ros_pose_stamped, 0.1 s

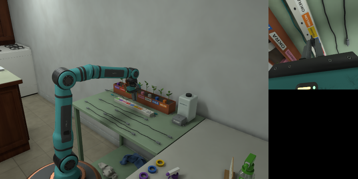R 680 12 96, 8 -6 -100, -100 3 -8, 12. Base. Camera -296 -1232 816, 57 73 -37, 79 -61 1
pose: {position: {x: 0.6798, y: 0.0120, z: 0.0961}, orientation: {x: -0.696, y: 0.716, z: -0.047, w: 0.007}}
gripper: {position: 0.0124}
base: {forward: 0.0000, left: 0.0000, turn_left: 0.000}

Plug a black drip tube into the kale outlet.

pose: {position: {x: 0.6192, y: 0.0549, z: 0.0801}, orientation: {x: -0.625, y: 0.780, z: -0.032, w: -0.007}}
gripper: {position: 0.0000}
